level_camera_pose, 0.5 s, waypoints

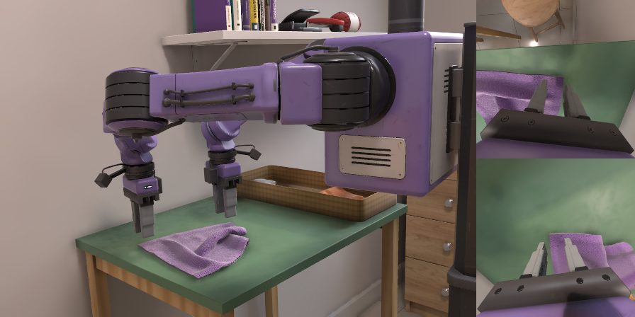R -48 362 1162, 1 100 1, 54 0 -84, 36. L -230 362 1045, 0 100 0, -53 1 85, 34. Base. Camera 1185, -1 20 98, 100 5 0
R488590540501600501554500416036 L443590511500600500447501585034 B500500500

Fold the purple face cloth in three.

R487598540500600501541501409036 L442598513500600500433501575034
